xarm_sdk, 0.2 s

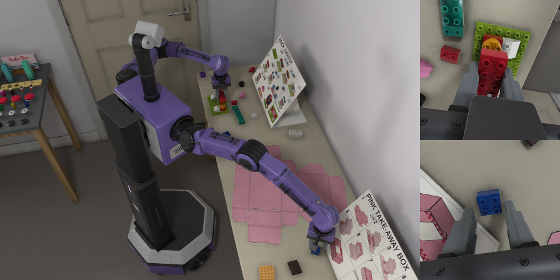R 207 -807 46, 0 0 -100, -50 87 0, 39. L 485 66 91, 0 0 -100, -87 50 0, 31. Base. Camera -523 -1131 1479, 41 53 -74, 76 -65 -5
right.set_servo_cartesian([206.8, -806.9, 46.2, -179.7, 0.2, -149.9])
right.set_gripper_position(354)
left.set_servo_cartesian([485.4, 65.5, 91.2, 179.9, -0.1, -119.8])
left.set_gripper_position(278)
base.move(0.0, 0.0, 0.0)

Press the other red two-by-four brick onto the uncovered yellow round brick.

right.set_servo_cartesian([207.0, -807.0, 45.9, -179.7, 0.2, -149.9])
left.set_servo_cartesian([485.6, 65.6, 91.1, 179.9, 0.0, -119.8])
left.set_gripper_position(0)
